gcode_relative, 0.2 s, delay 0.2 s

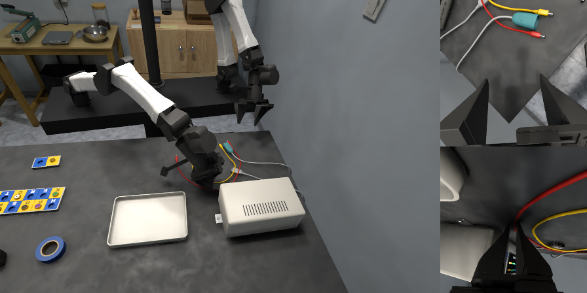R 546 110 14, 36 53 -77, -89 43 -12, 10. L 324 315 79, 53 -12 -84, -74 -54 -39, 75. Camera 973 -33 657, -66 25 -71, 28 96 8

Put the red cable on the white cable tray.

T1 G91 G1 X0.0 Y0.7 Z-0.2 A-0.2 B0.2 C0.0 S0.0
